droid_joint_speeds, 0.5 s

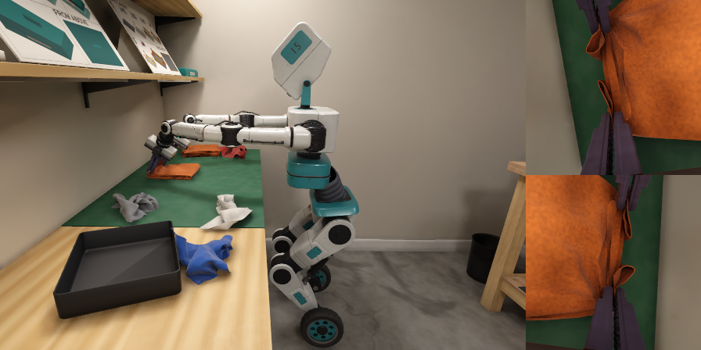R joints 88 3 -79 29 -100 58 -69, 773 -65 39, 51 25 -82, 85 0 53, 4. L joints 90 4 -88 29 -92 56 -69, 774 72 38, 51 -24 -82, -85 0 -53, 4. Torso joints 223. Base. Camera 172 1336 443, 6 -95 -31, -100 -7 2

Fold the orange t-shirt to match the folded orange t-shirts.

[-0.01, -0.02, 0.01, -0.05, 0.01, -0.01, -0.03, 0.89, -0.01, -0.03, 0.01, -0.05, 0.01, -0.01, -0.03, 0.89, 0.000, 0.000, 0.000, 0.000]
